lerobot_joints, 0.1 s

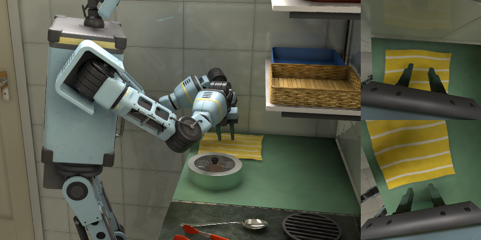R joints 60 8 -56 83 43 -94 -14, 503 -5 97, 19 15 -97, 93 -35 12, 40. L joints 43 -11 -4 83 -22 -102 61, 564 197 100, 31 21 -93, 84 -52 16, 39. Torso joints 515. Base. Camera 16 -1709 811, 16 92 -34, 98 -17 0
{"right_j1.pos": 60.2, "right_j2.pos": 7.8, "right_j3.pos": -55.6, "right_j4.pos": 82.8, "right_j5.pos": 42.9, "right_j6.pos": -94.3, "right_j7.pos": -14.3, "right_grip.pos": 36, "left_j1.pos": 43.3, "left_j2.pos": -11.2, "left_j3.pos": -3.8, "left_j4.pos": 83.4, "left_j5.pos": -22.1, "left_j6.pos": -102.0, "left_j7.pos": 60.7, "left_grip.pos": 36, "t1.pos": 515.2, "forward.pos": 0.0, "left.pos": 0.0, "turn_left.pos": 0.0}

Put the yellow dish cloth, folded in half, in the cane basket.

{"right_j1.pos": 62.2, "right_j2.pos": 2.8, "right_j3.pos": -56.7, "right_j4.pos": 72.0, "right_j5.pos": 43.2, "right_j6.pos": -91.6, "right_j7.pos": -17.9, "right_grip.pos": 36, "left_j1.pos": 47.4, "left_j2.pos": -11.9, "left_j3.pos": -0.1, "left_j4.pos": 76.4, "left_j5.pos": -23.1, "left_j6.pos": -102.1, "left_j7.pos": 66.3, "left_grip.pos": 36, "t1.pos": 515.2, "forward.pos": 0.2, "left.pos": 0.0, "turn_left.pos": 0.0}
